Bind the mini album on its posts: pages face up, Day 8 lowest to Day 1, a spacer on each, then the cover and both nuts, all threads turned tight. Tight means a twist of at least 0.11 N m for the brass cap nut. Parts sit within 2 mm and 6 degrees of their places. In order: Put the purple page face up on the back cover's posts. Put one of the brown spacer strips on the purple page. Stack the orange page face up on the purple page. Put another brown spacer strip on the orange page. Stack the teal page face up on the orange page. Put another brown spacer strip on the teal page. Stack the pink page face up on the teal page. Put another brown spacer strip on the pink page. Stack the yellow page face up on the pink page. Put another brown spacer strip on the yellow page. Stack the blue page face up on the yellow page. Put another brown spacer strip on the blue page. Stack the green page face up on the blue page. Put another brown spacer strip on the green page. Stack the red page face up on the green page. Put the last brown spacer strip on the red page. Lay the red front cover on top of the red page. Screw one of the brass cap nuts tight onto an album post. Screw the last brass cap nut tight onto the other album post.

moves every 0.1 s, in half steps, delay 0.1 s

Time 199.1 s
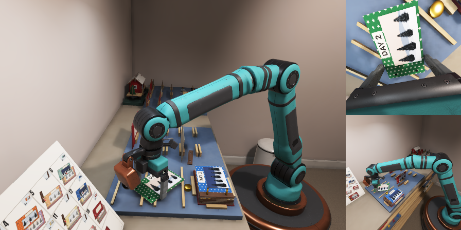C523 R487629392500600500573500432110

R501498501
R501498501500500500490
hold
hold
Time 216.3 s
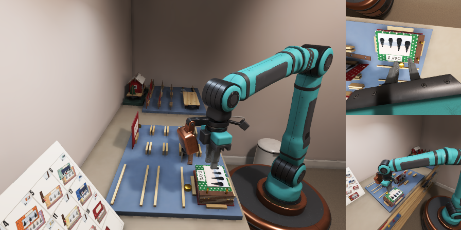C523 R535604396500600500533500406024

R478452574502454501500
R478454575502454501500
R479460574502454501500
R478474578500452500500
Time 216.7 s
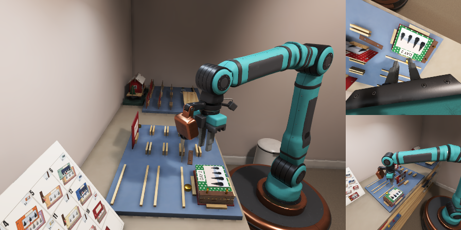C523 R531596409500600500559500419024

R477486580500452500500
R475496582500452500500
R476502585500454500500
R476504585500454500500
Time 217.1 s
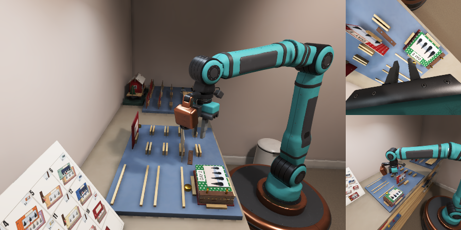C523 R526593422500600499580500440024

R476506584500454500500
R475506584503452501500
R475508584503452501500
R476508584503454501500
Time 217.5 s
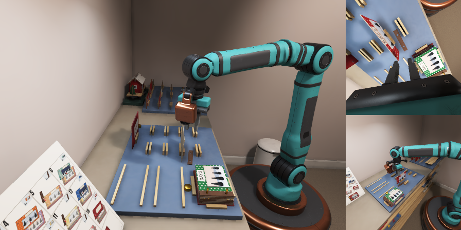C523 R522594437500600499594500465024

R477508579500456500500
R481512565500464500500
R487516548500474500500
R492516529500484500500
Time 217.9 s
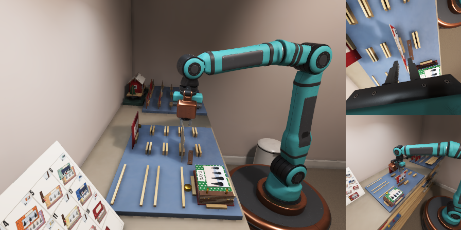C523 R517596450500600500600500492024

R499512514
hold
R502502502
hold
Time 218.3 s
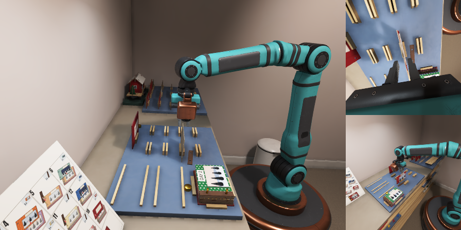C523 R516599454500600500600500499024

hold
hold
R502506502
R504516502
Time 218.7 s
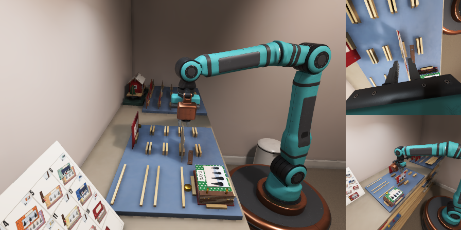C523 R516599454500600500600500499024

R504532502
R504542502
R504540502
R502528502
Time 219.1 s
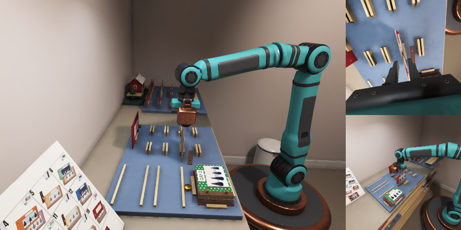C523 R516605454500600500600500499024

hold
hold
R502498502
R502498502500500500476
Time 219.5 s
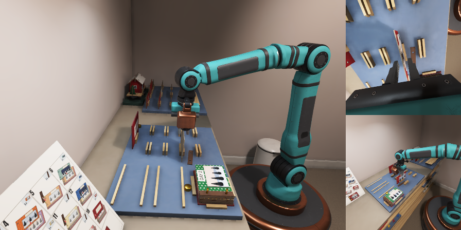C523 R517608454500600500600500499024

hold
hold
hold
R504498502500500500500
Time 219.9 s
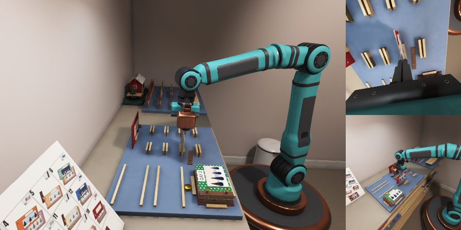C523 R516608454500600500600500499001

hold
hold
R502490502
R502478502
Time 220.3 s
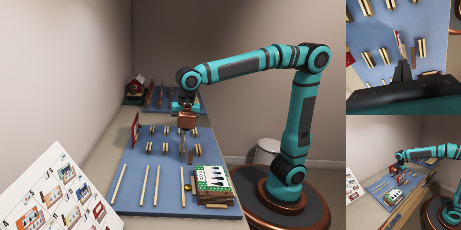C523 R517608454499600500600501499001

R502452502
R502428500
R500410496498502496500
R494406486496506494500
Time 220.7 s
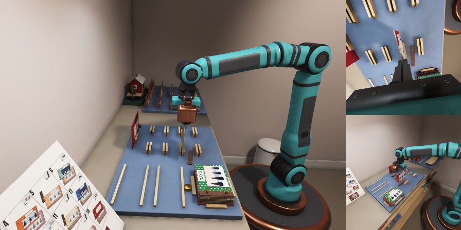C523 R517600454500600500600500499001

R483428468490512486500
R473454449483520480500
R463482434479524473500
R458494427478528470500
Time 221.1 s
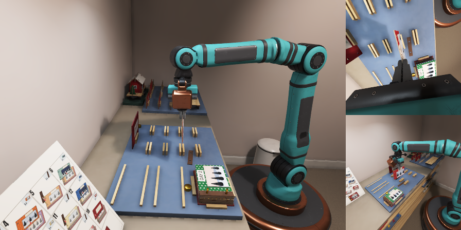C523 R513588447508599493599492491001

R459498424478528468500
R458498421479528467500
R458498421481526465500
R457500422481526463500
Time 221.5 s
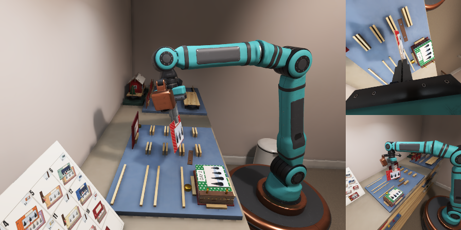C523 R506588433524595478593471477001

R458502422482526463500
R460504424482526464500
R463518430484524461500
R467534438485524461500
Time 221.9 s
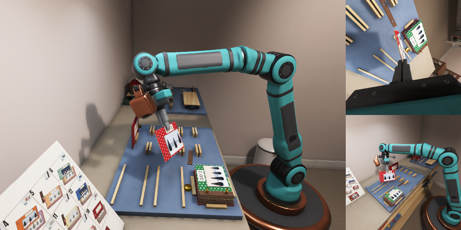C523 R498588419539585464579449467001

R470552446486522458500
R475562452487522460500
R476570456487520459500
R480574459488518461500
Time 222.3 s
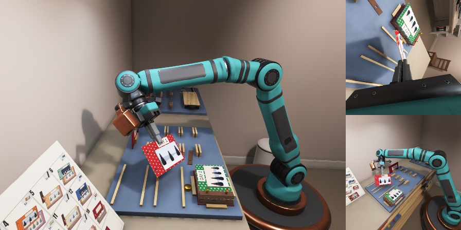C523 R492598409553570451559429462001

R483578468490514468500
R488578477496510478500
R494562489498504488500
R500540497499502496500
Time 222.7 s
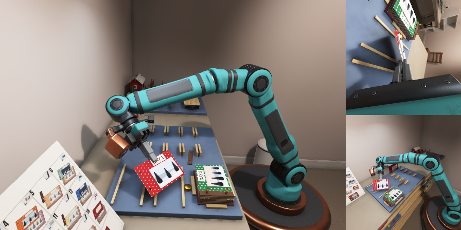C523 R489612404560557444542418462001

R501518501
hold
hold
hold
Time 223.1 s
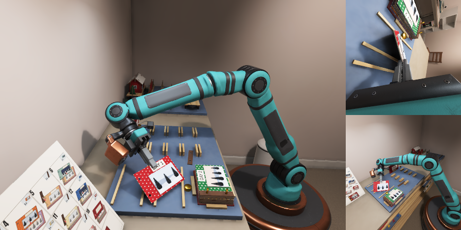C523 R489616403561556444541417462001

hold
R501498501500500500540
R501498501500500500540
R503498503500500500540
R503496503500500500540
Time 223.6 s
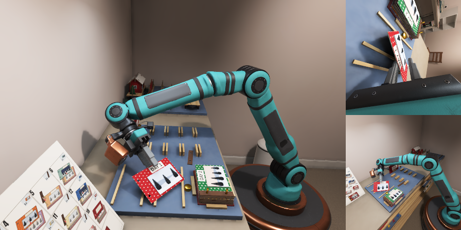C523 R489616403561556444541417462037

R503496503500500500540
R501496501500500500540
R501498501500500500525
hold
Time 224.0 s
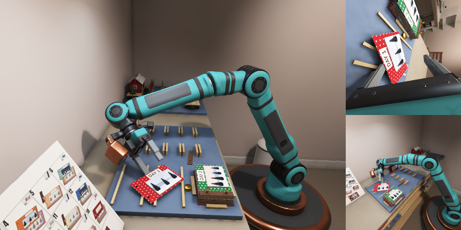C523 R489616403561556444541417462108

hold
R497500503501500501500
R496500501504500504500
R494500497509500513500
R495502491518500522500
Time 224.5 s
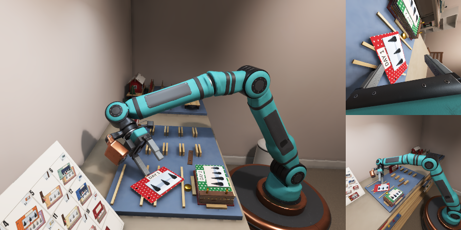C523 R489616403560557444542418461108

R496504484525500529500
R498506480529500531500
R499506479531500534500
R499506479530500535500
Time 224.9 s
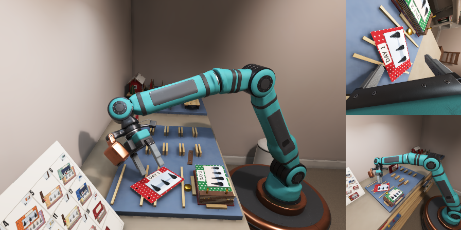C523 R488617400550574454554432449110

R498506477530500535500
R499506479530500535500
R499506479531500534500
R499508479531500534500
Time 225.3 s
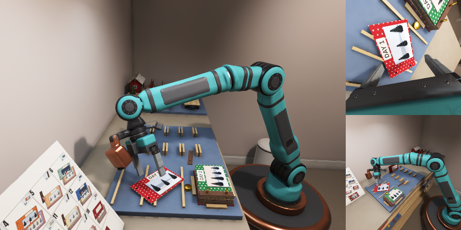C523 R487619396533589470565455439110

R498506483530500535500
R499506487530500535500
R500506494529500533500
R501504499526500531500
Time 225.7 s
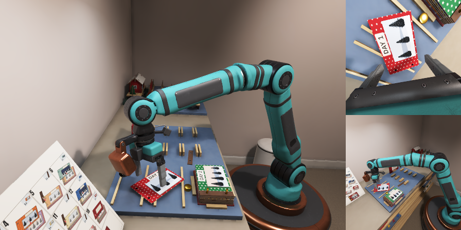C523 R487621393514598487572481433110

R501502501519498523500
R501502501514500515500
R501500501508500509500
hold
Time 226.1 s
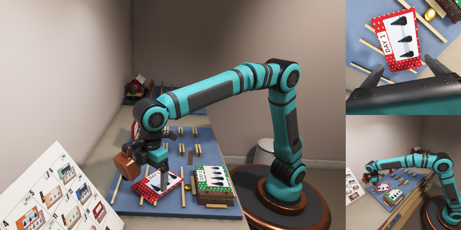C523 R487622393501600499573499432110

hold
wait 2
R501502501
R501510501
R501522501
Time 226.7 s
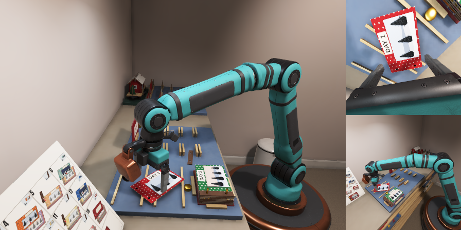C523 R487622393500600500573500432110

R501530501
R501530501
R501526501
R501518501
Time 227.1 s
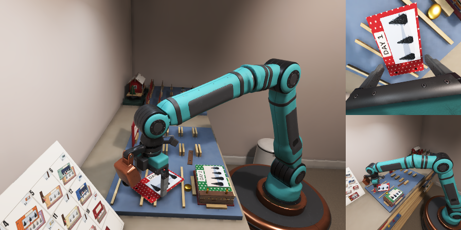C523 R487627393500600500573500432110

R501510501
hold
hold
R503496503500500500490
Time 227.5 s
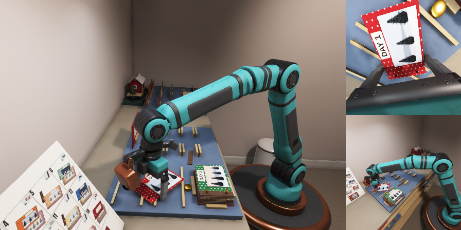C523 R487630393500600500573500432110

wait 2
R501498501
R501498501500500500493
R501498501500500500504
hold
R501496501
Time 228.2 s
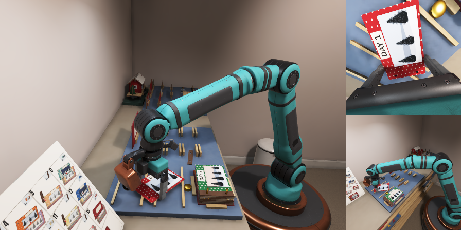C523 R487630393500600500573500432104

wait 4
R501490501
R504478502
R511452498500494500500
R524428494500488500500
R546412485500478500500
